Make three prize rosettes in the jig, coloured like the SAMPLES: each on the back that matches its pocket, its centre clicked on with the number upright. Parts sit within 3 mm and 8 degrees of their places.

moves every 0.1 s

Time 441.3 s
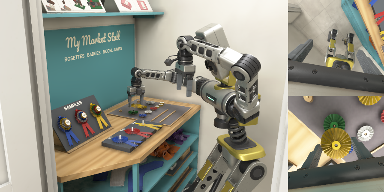C516 R487646709496600506585500552074e552605738 L543586569500600501477499597110e592549520

R513500447
R513500447e482497489 Le500500500
R513500447e479496486
R513499448
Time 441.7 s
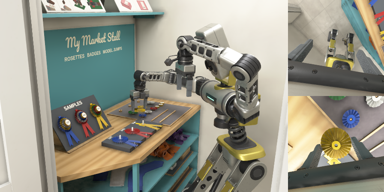C516 R492646685496600506585500552074e544604733 L543586569500600501477499597110e592549520

R512500450
R511502457
R509504465
R506508477
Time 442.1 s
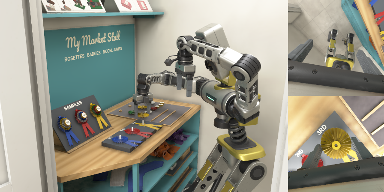C516 R497647666496600506585500552074e534605724 L543586569500600501477499597110e592549520

R503510488
R501506496
R500502499
hold
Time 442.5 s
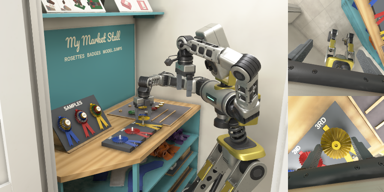C516 R498650663496600506585500552074e532606723 L543586569500600501477499597110e592549520

hold
R500504500
R500508500
R500509501
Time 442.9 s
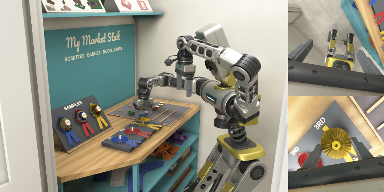C516 R498652663497600506585500552074e532606723 L543586569500600501477499597110e592549520

R500509501
R500510500
R500511500
R500511500
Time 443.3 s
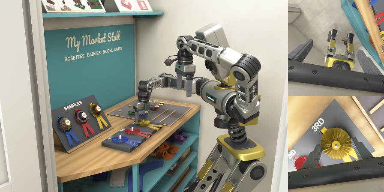C516 R498656663497600506585500552074e533608723 L543586569500600501477499597110e592549519

R500510500
R500506500
R500502500
hold
hold
